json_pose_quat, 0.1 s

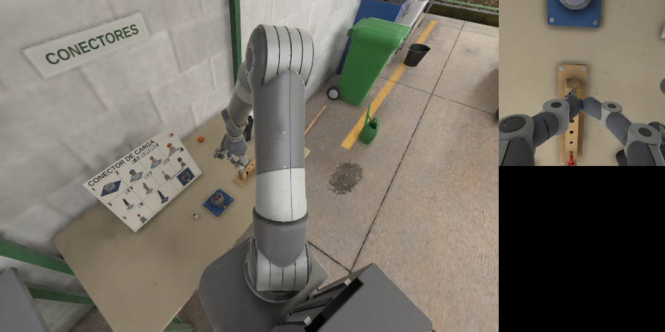R 538 -172 176, 8 2 -100, 95 29 8, 0, tips 0 -13 175, 30 95 176, 0 10 178, -30 94 177. Base. Camera 1 115 943, 50 -34 -80, -57 -82 0
{"arm": {"position": [0.538, -0.172, 0.176], "rotation": [0.026, 0.596, 0.802, 0.030], "gripper": 0.000, "thumb": [0.000, -0.013, 0.175], "index": [0.030, 0.095, 0.176], "middle": [0.000, 0.010, 0.178], "ring": [-0.030, 0.094, 0.177]}, "base": [0.000, 0.000, 0.000]}

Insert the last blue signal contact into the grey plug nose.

{"arm": {"position": [0.523, -0.125, 0.167], "rotation": [0.022, 0.621, 0.783, 0.029], "thumb": [0.000, -0.004, 0.172], "middle": [0.000, -0.004, 0.171]}, "base": [0.000, 0.000, -0.001]}
